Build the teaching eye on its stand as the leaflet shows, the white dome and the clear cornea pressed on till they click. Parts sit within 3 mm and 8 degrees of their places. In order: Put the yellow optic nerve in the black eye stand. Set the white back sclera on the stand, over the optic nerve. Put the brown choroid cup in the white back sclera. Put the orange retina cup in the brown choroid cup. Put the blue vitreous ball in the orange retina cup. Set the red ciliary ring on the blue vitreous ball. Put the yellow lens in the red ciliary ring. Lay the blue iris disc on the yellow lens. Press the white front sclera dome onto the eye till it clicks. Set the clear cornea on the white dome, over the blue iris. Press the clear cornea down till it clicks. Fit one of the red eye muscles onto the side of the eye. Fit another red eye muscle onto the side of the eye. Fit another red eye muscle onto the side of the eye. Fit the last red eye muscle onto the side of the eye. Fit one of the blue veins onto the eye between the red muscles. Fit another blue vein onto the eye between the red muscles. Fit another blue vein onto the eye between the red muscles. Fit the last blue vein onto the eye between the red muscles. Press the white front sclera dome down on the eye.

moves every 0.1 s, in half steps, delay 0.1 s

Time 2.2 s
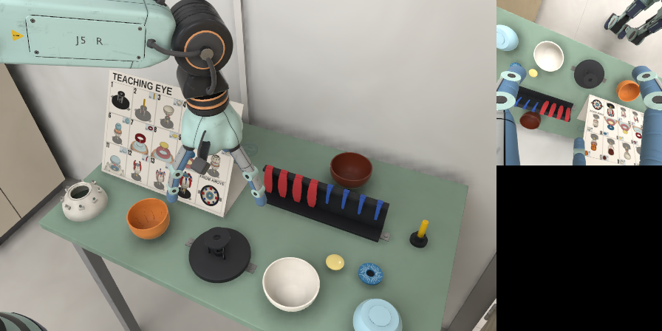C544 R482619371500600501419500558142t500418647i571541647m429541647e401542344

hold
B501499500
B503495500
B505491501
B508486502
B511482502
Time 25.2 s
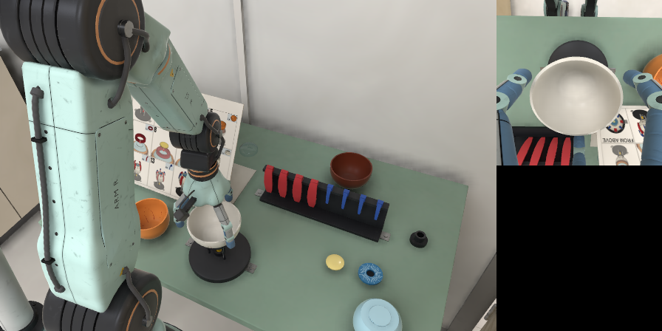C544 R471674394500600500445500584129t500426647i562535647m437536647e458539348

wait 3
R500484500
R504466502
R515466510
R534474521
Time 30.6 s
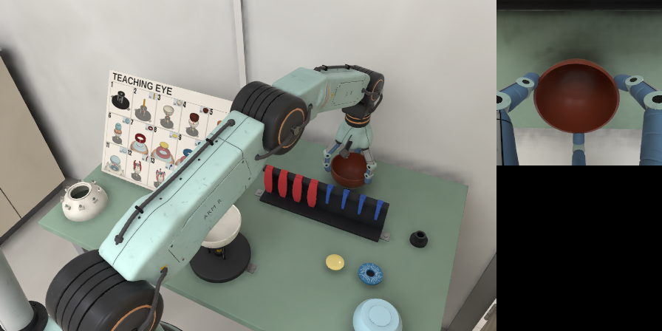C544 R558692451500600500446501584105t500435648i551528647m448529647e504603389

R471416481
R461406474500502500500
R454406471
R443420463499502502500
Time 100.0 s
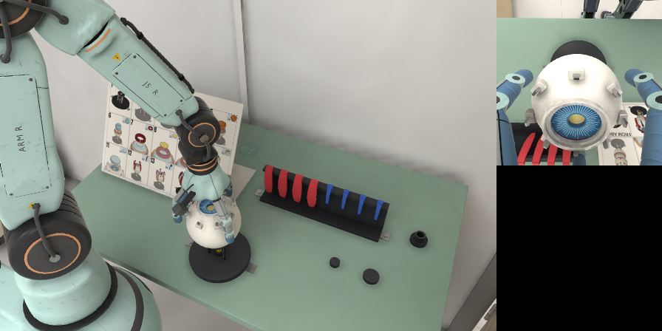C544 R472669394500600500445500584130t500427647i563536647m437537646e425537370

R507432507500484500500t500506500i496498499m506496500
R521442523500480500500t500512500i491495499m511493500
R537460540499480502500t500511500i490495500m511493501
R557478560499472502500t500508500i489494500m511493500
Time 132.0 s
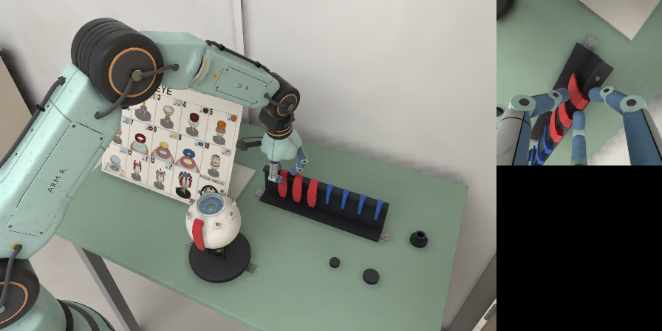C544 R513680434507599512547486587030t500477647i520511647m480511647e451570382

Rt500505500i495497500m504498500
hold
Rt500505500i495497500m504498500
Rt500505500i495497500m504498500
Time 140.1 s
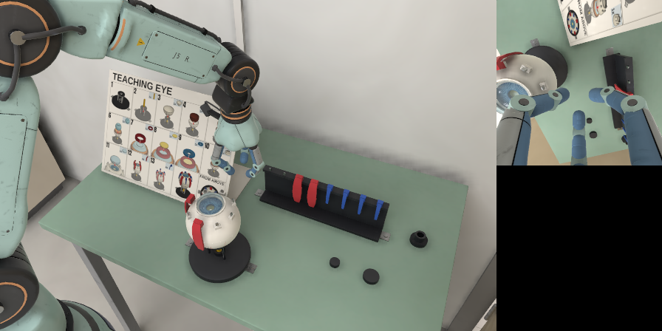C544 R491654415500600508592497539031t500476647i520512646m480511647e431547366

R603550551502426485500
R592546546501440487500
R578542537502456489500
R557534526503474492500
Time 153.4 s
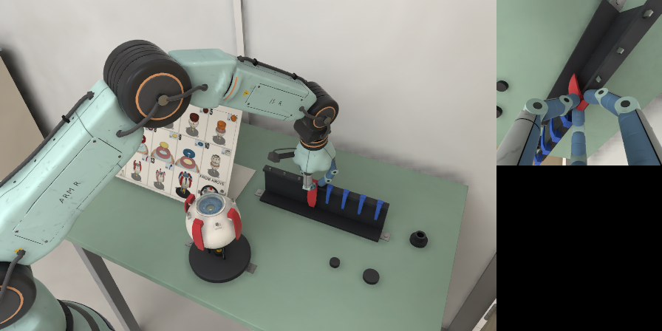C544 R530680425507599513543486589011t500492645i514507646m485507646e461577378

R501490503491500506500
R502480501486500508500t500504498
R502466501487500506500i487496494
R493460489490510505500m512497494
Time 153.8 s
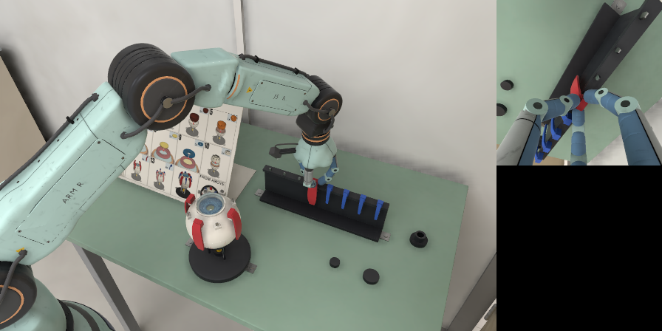C544 R530678425503600506544493590011t500492645i515507646m485507646e462579379

R482462465496526502500
R468462456500550500500
R457464463502576501500i487497494
R451470476501592503500m513497495
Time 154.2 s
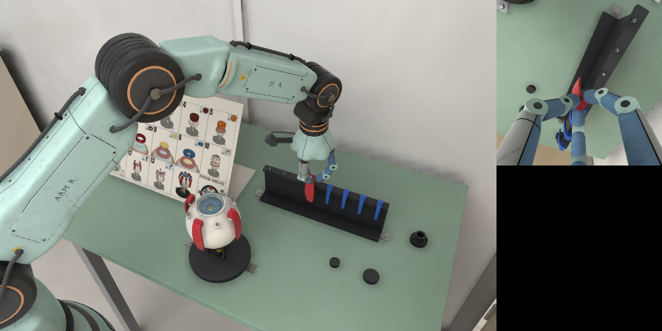C544 R525668418502600502568497574011t500492645i515507646m486507646e455569375

R454476487501594503500
R455478493501596503500t500503499
R454480494501596503500m513497494
R455482496503598502500
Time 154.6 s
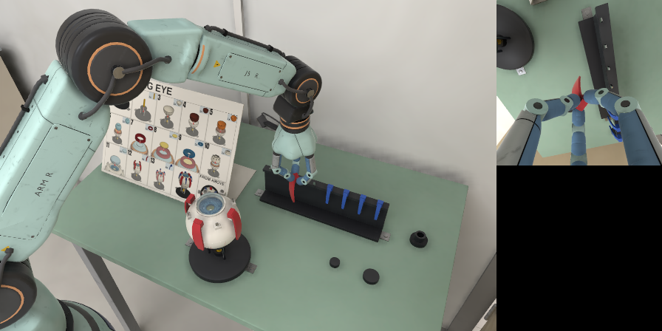C544 R516664415501600502598498520011t500492645i514507646m485507646e450562373

R457484497503598502500
R459484498501596503500i487497494
R459482498501596503500
R459482498502596504500
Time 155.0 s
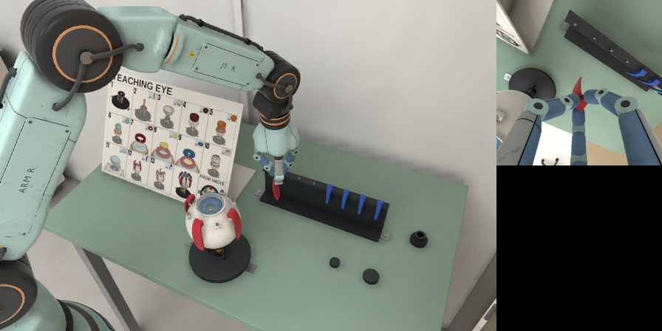C544 R507660414502600502586500449011t500492645i514507646m485507646e442556371

R456482498502596504500
R454482497501594503500t500502499
R451482495501598503500m513498494
R447480495502598504500i486498494
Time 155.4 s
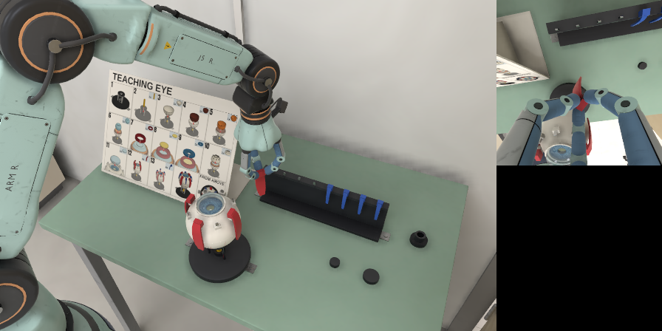C544 R497656414501600503531502405011t500492645i514507646m485507646e435550368

R440480493502594504500
R440488486501576503500
R448504477501548503500
R464516470499522502500
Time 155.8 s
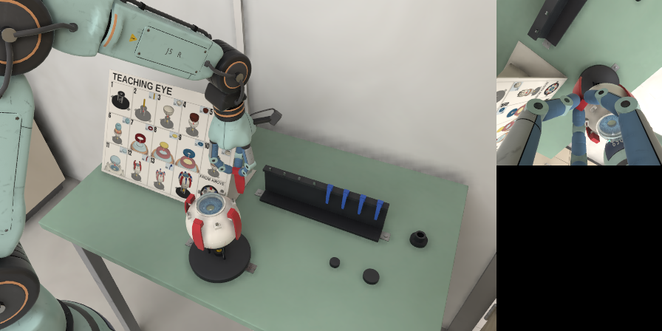C544 R484652412501600503464504407011t500492645i514508646m485508646e426544363

R479520470m514498494
R489516479500500500500
R495508492
R498502499t500501499
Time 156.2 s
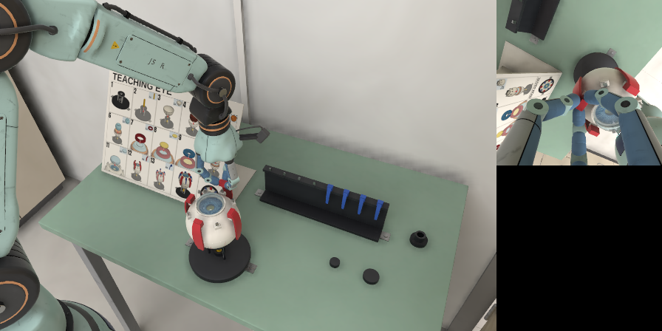C544 R479656406501600503455503411011t500492645i514508646m485508646e423542360

hold
hold
R500500500
R498502499504500500500t500501500
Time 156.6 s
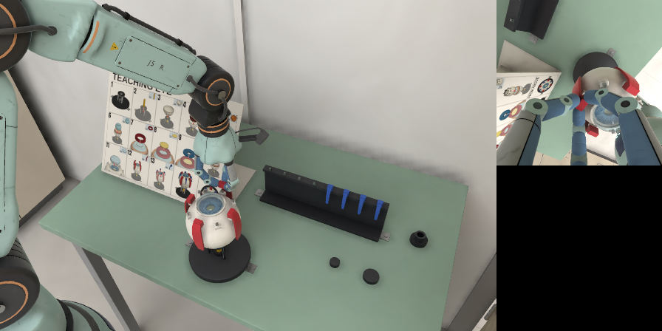C544 R479656406501600503455503411011t500492645i514508646m485508646e423542360

R497502498508498498500
R498502496507498497500
R497502498506500499500
R498504499
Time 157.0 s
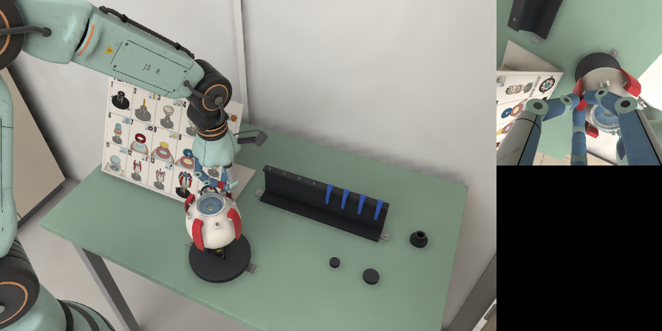C544 R478657405502600507456508411011t500492645i514508646m485508646e422542359

R500506500
R500508500
R500506500
R500506500
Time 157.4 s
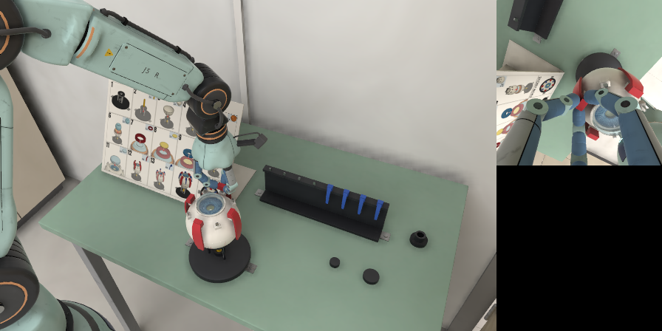C544 R478658405502600509456509411011t500492645i514508646m485508646e422542359

R500506500497500501500
R499506502
R501504503
hold
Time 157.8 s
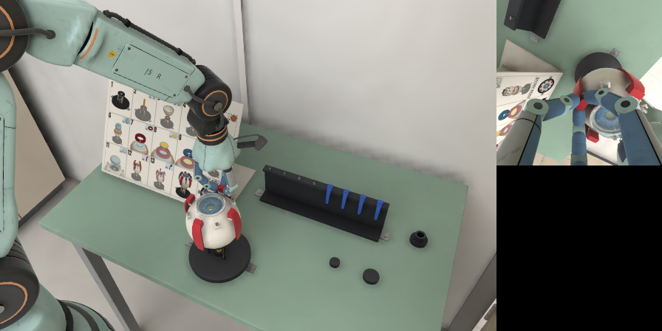C544 R478659405502600507456507411011t500492645i514508646m486508646e423542360

hold
Ri487496494m513496494
Ri493499498m507499498
Rt500499500i500501500m500501500
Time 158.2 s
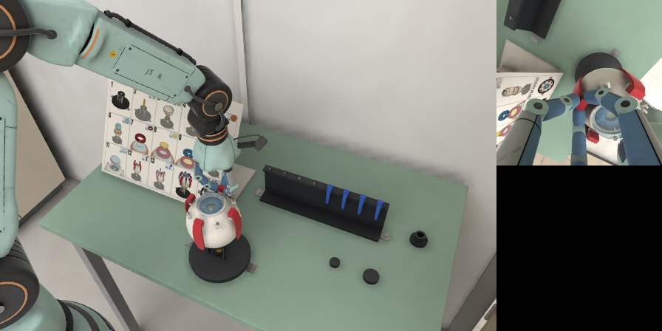C544 R478659406502600507456507411011t500492645i514507646m485508646e423542360

Rt500497500i502501500m498501500
Rt500495500i503502499m497502499
Rt500488501i507504500m493504500
R500502500499500502500t500489501i507505500
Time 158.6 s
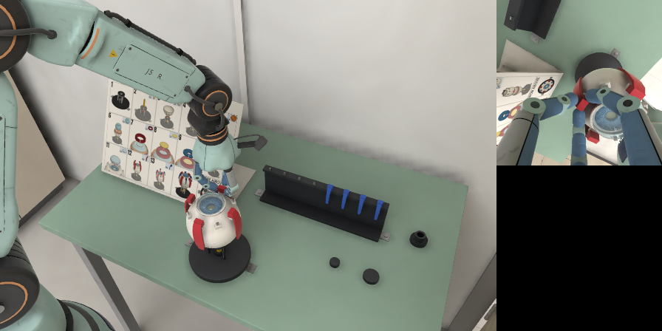C544 R478659406502600507456508411018t500488645i517509646m483509646e423542360

Rt500492501i502502500m498502500
R500500500i499500500m501500500
R500490500t500498500
R500474500t500501500
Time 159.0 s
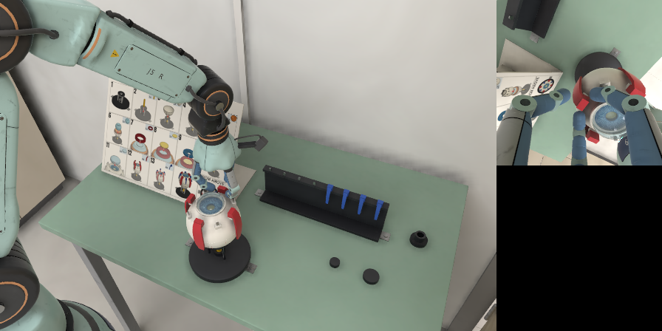C544 R478659406501600507456507411031t500478646i521512646m479512647e423543360

R501462498501496498500t500502499i498499499m503499499
R501456498502490497500t500505498i494497497m507496497
R515464502502486497500t500501500i498499499m502498499
R535482508505482496500t500503499i495497498m505497498
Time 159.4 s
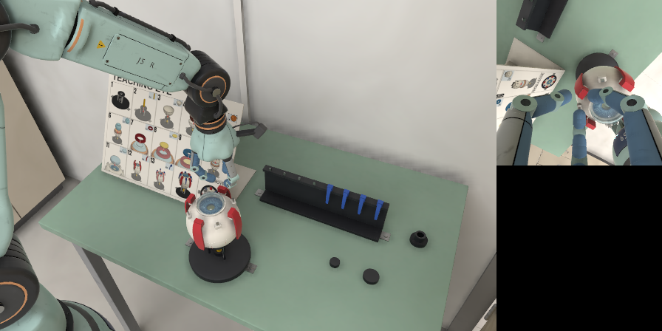C544 R478651406503600508460509409023t500481645i517510645m483510645e419541357

R562504513506472494500t500505498i493496497m507496497
R586522517508460491500t500499501i501501501m499501501
R599534520510450485500t500496502i504502503m495503503
R605540521513444480500
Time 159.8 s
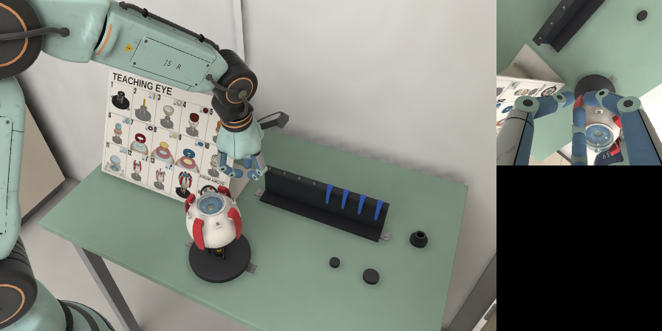C544 R494653409505599514485515402018t500482645i514508644m486508644e426544360

R607542522512440477500
R608542521510440476500
R605542521508446477500
R605542521508452477500
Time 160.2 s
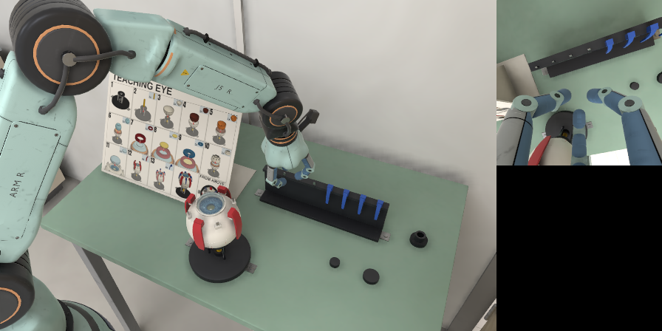C544 R517662414512596526531521407026t500479646i518510646m482511647e443553365

R594538519506460480500
R578532516505474484500
R552528511504486490500
R527526505
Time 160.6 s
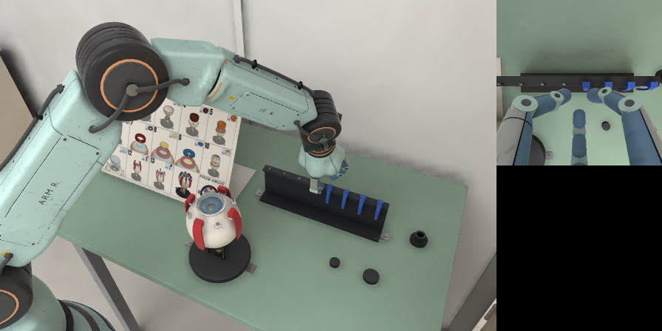C544 R536669418516593533556519419026t500479646i518510646m482511647e457565368

R511518502
hold
hold
R499502502
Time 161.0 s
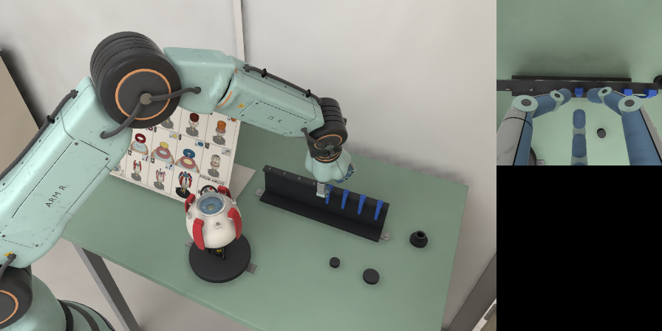C544 R539672419516593534557519420026t500479646i518510646m482511647e460569368

R501512503
R502524504
R502532504
R501530503
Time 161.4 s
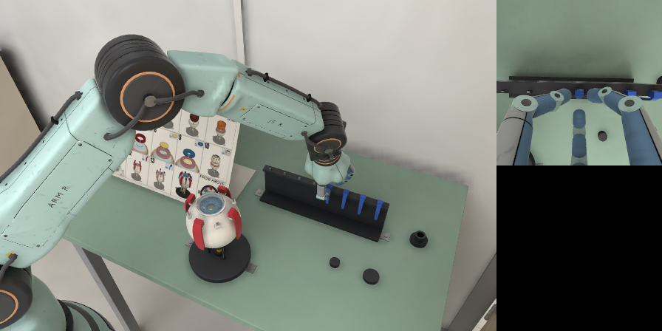C544 R539676419516593534557519420026t500479646i518510646m482511647e461571369

R500524500
R500516500
hold
hold
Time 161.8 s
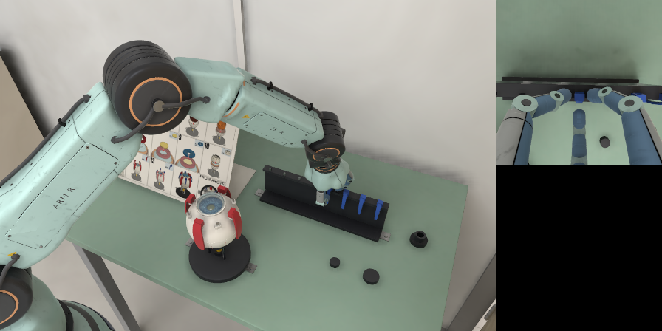C544 R539681420516593534557519420026t500479646i518510646m482511647e463573370

Rt500505500i496498500m505497500
hold
Rt500505500i496498500m505497500
Rt500505500i496498500m505497500
Rt500501499i498499499m502499499
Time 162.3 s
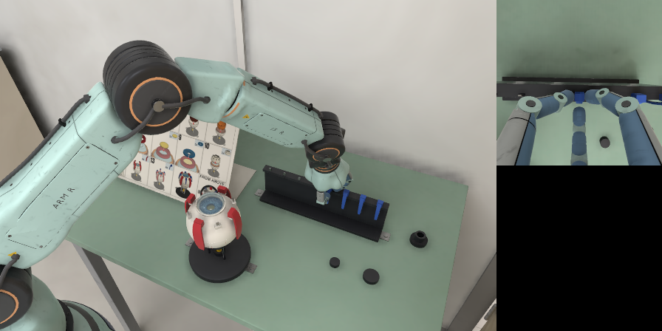C544 R539680420516593534557519420017t500484647i514508647m486508647e463573370

Rt500504498i494497497m506497497
Rt500507496i491494494m509495494
Rt500508496i490493494m509495494
Rm506496497
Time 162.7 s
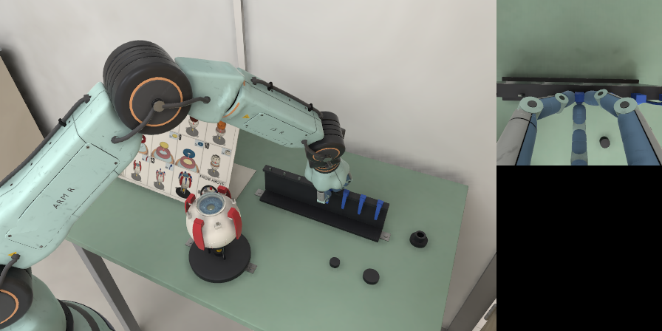C544 R539680420516593534557519420009t500486646i512508646m492505644e463573370

Rt500506498i493494497m503498499
R500500500t500505498i494495497m501499500
hold
hold
R501494503493500503500
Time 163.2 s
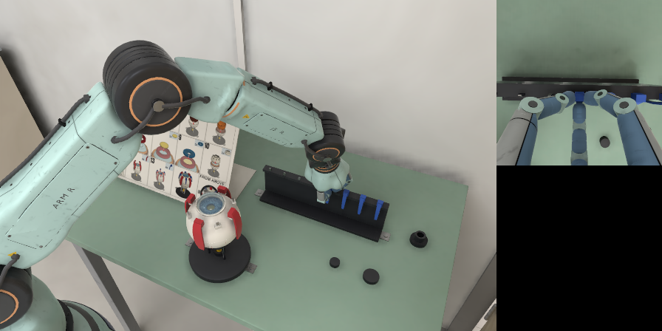C544 R539680419516593533557519420008t500486646i512508646m493504644e463573370

R501486503487500506500
R502472501486500508500i495494497
R499462497487498506500
R488458478489488502500
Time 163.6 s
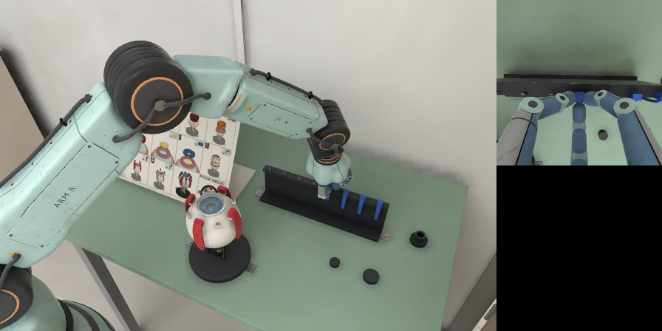C544 R539677420513596526556515419008t500486646i512508646m493504644e463574371

R473460457489470498500i495492496
R458460454488442497500
R447462464483420497500t500506497m502499499
R445468475482410498500t500507497i493491495m503499499
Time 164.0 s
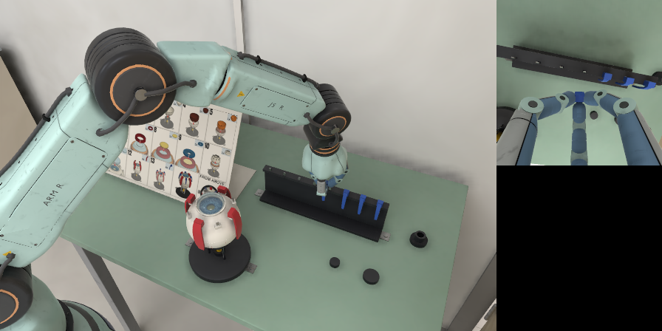C544 R533668412508598520575508434008t500486646i512507646m494504644e458567368

R445472482486406500500t500508496i492491494m503499498
R447474486488406504500
R446476487490404505500
R448478489491404506500
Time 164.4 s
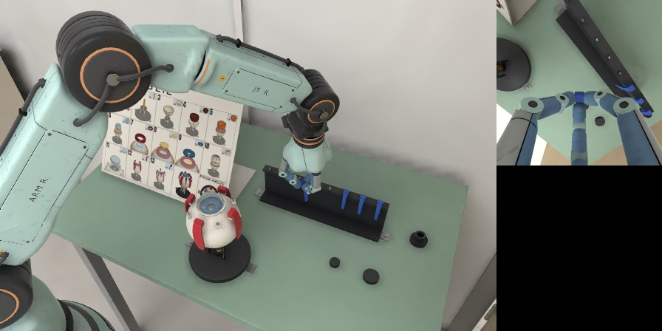C544 R519661407497599510600503506007t500486646i512507646m494503643e451559367

R447478490495406508500
R445478489497404512500i492490494m500499500
R444476488499406513500
R436476486502408515500
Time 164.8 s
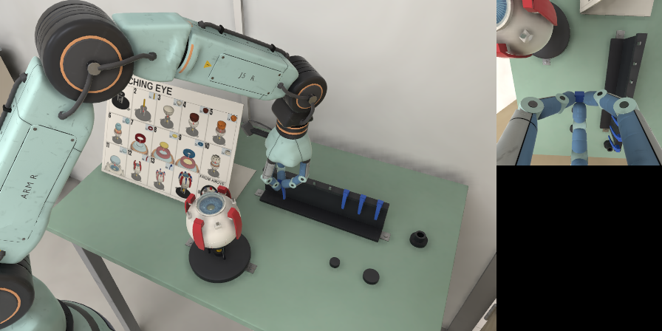C544 R509657404488599502576508564006t500486646i512507646m495503642e447557367

R430478484504412517500
R431492482503436514500m500500501
R435508483502466508500
R450518485500486504500
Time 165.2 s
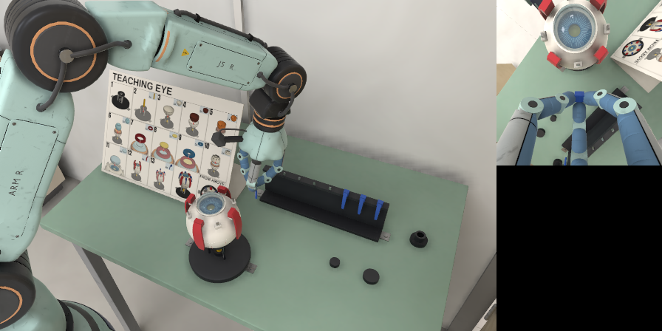C544 R494653400479598494524511596006t500486646i512507646m495503643e440552366

R469520490i493489494
R486512496
R497504501
hold
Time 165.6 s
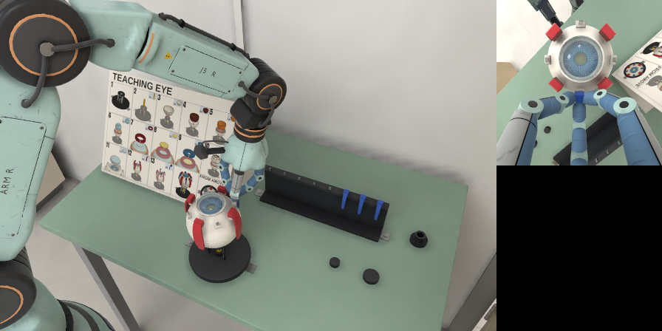C544 R486656398478597492518512598007t500486646i512507646m495503644e437550365

R500500500
hold
R499504502
R499506502500498500500t501508496i492490495m499501500
R499508502
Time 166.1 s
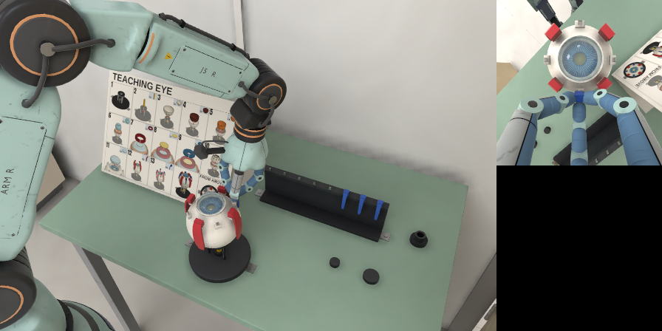C544 R486657398477597492518512598007t500486646i512507646m495503644e437550365

R500510500
R502512501499500502500i491491494m504497497
R502510501498500503500
Rt501508496i492490494m502499499
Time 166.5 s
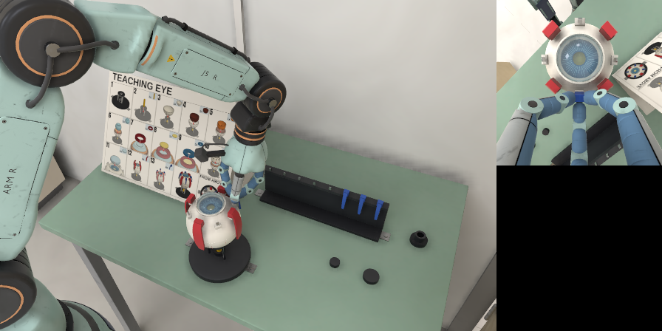C544 R486659398477597492517512598007t500486646i512507646m494504643e438551366

hold
hold
Rt500504498i496495497m501500499
Rt500499500i499500500m500500499
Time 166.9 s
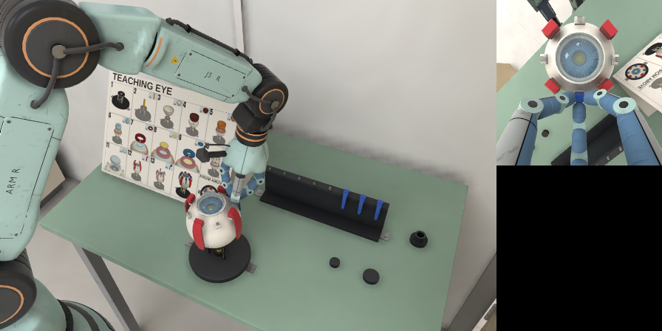C544 R486659398476597491517513598007t500486646i512507646m494503643e439551366

Rt500498500i502501500m498501500
Rt500496500i504502500m496502501
Rm496502501
Ri502501500m496502501
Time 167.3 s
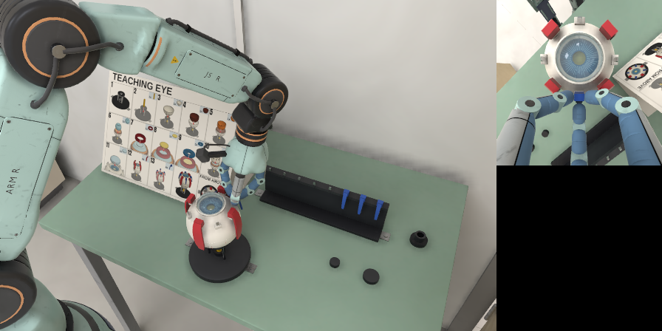C544 R486659398476597491517513598013t500483646i515509646m492505643e439551366

Rm495503501
Rt500499500i501500500m494503502
R500492500m495503502
R500478500
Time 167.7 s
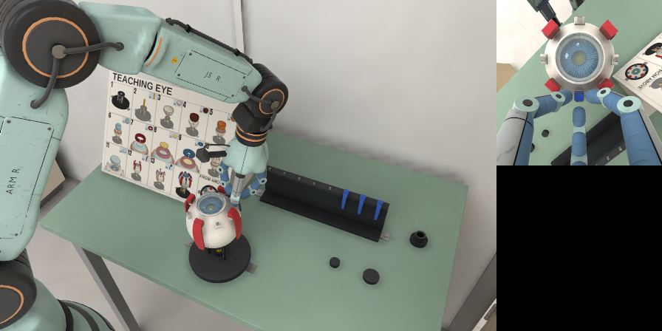C544 R486659398476597491517513598020t500481646i516509646m486508645e439551366

R500464500501502498500t500498500i502501500m497502501
R503456499504502498500t500498501
R515466502505504496500
R535488508507504493500
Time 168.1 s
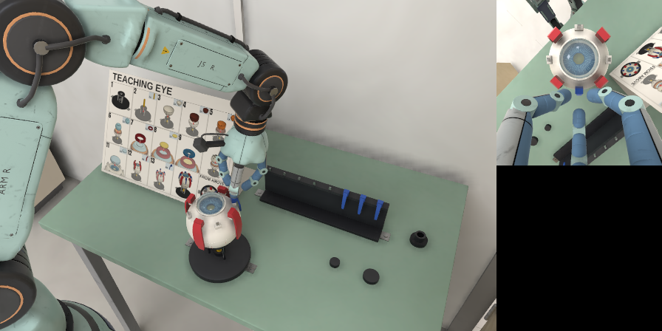C544 R487651398477597493518511598025t500479647i518510646m483510646e436549364

R559510516509508489500
R583524522514512485500
R598532524519514481500
R604536526522516476500
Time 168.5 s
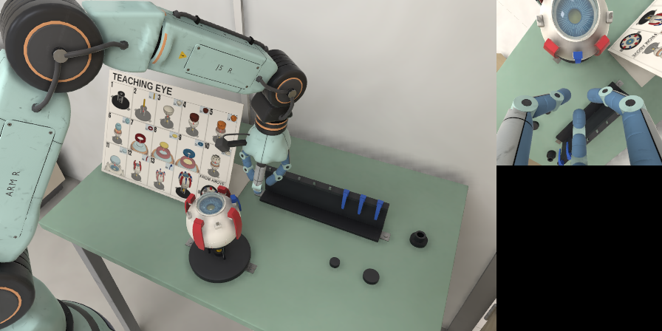C544 R502654403486599503526500597026t500479647i518510646m482510646e441552365

R607536525525518476500
R609538526527518477500
R606538527526518478500
R607540525523516479500
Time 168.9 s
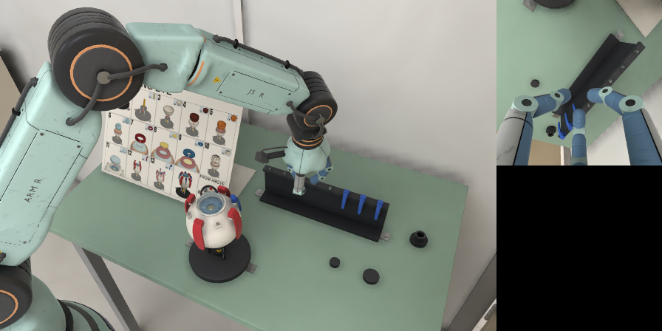C544 R525662409504598522537478590026t500479647i518510646m482510646e451559365

R597536523520512484500
R580530520515510488500
R554526515510506492500
R530524509
